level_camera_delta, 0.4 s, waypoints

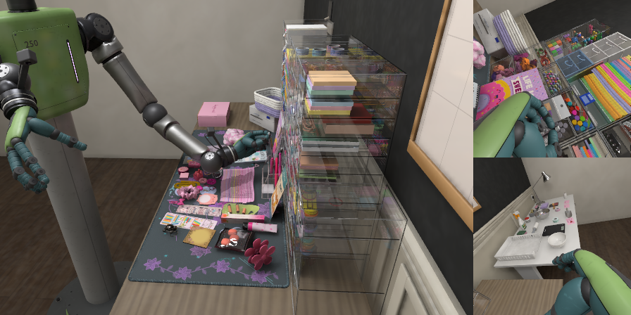R -344 310 558, 75 65 -11, -23 10 -97, 96, tips 15 -12 123, 21 106 124, 4 106 125, -13 107 122, -28 104 102. L 107 480 1016, 92 -29 -27, -28 -1 -96, 0, tips 18 -36 106, 19 -53 108, 7 -44 67, -10 -41 60, -21 -40 54. Camera 655, -1 48 88, 100 2 0

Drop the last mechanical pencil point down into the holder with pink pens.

R500500500 L500532500501500501501t500497499i501503498m500500499r500499499l500500500
